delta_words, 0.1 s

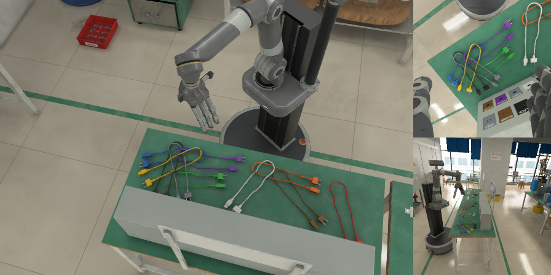R -107 1250 830, 0 100 0, 66 0 -76, 152, tips 0 -92 176, 30 90 178, 0 90 178, -30 90 178. Base. Camera 2471, -4 87 49, 100 5 0

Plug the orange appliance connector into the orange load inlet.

R right 1 near 1 tipaway 0t500500500 B499500537
